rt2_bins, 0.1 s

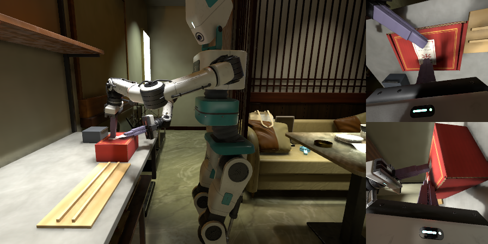R 494 27 100, 76 64 -12, -17 1 -98, 0. L 563 24 99, 15 -19 -97, 9 98 -17, 0. Base. Camera 303 1023 373, -9 -97 -21, -100 9 1

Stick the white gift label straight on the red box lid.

0 128 128 128 128 128 128 245 128 128 128 128 128 128 252 128 128 128
